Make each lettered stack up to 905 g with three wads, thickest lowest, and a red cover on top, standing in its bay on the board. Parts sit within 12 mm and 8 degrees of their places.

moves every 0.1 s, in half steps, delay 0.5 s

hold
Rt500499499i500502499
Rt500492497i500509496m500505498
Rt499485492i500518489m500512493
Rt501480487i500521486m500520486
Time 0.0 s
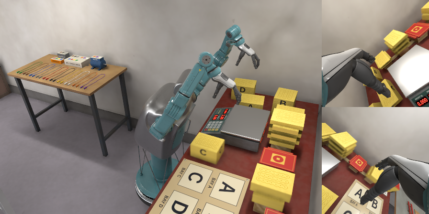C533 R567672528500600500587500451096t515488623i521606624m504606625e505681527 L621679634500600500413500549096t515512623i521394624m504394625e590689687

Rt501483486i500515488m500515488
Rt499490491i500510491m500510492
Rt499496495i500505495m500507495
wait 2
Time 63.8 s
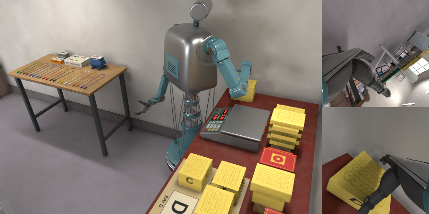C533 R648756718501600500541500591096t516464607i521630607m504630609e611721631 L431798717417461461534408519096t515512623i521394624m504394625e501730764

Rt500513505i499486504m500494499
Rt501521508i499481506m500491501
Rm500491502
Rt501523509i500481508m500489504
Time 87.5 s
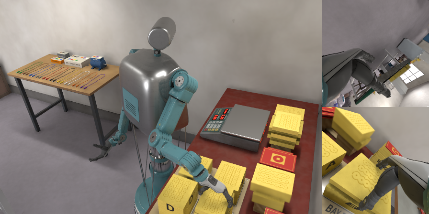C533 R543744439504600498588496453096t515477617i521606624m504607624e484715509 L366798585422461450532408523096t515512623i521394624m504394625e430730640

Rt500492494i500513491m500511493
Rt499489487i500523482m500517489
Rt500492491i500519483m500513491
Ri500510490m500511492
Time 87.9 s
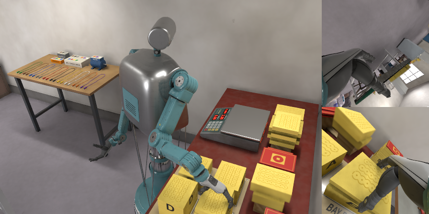C533 R543745440502600498588497453096t515475616i521610623m504609623e484715509 L366798585422461450532408523096t515512623i521394624m504394625e430730640

Rt501499499i500501498
Rt501500501i500499501
hold
R500498500
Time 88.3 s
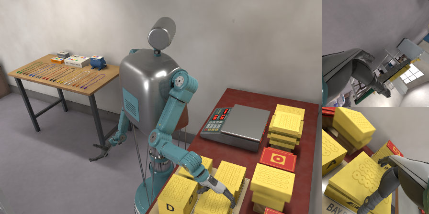C533 R543745440502600498588497453096t515465608i521626612m504623614e484715509 L366798585422461450532408523096t515512623i521394624m504394625e430730640

R500486500
R502472502
R513456504500492500500
R528444509500482500500
R541450512500472502500
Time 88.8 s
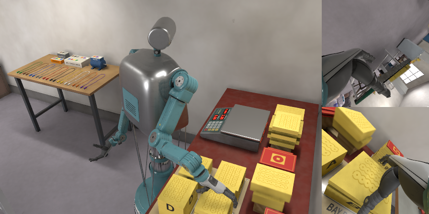C533 R543745440502600498588497453096t515464606i521630606m504630608e484715508 L366798585422461450532408523096t515512623i521394624m504394625e430730640

R550468515502466502500
R554482516502464500500
R554484516500464500500
R554488516500462500500
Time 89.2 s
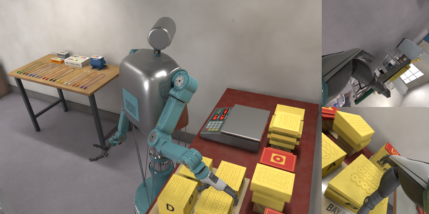C533 R545738440502600498590497457096t515464606i521630607m504630608e484711504 L366798585422461450532408523096t515512623i521394624m504394625e430730640

R554490516500464500500
R554494516500464500500
R556496515500464500500
R556498515500464500500
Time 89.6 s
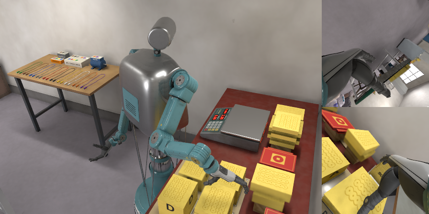C533 R554732443502600499597498477096t515464606i521630607m504630608e487708498 L366798585422461450532408523096t515512623i521394624m504394625e430730640

R554498516500464500500
R554498516500464500500
R554500516500462500500
R554500516500462500500
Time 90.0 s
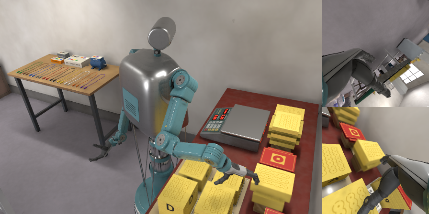C533 R566729446501600500600499504096t515464606i521630607m504630608e494705490 L366798585422461450532408523096t515512623i521394624m504394625e430730640

R554500516500464500500
R554500518500464500500
R554500518500464500500
R554500516500464500500
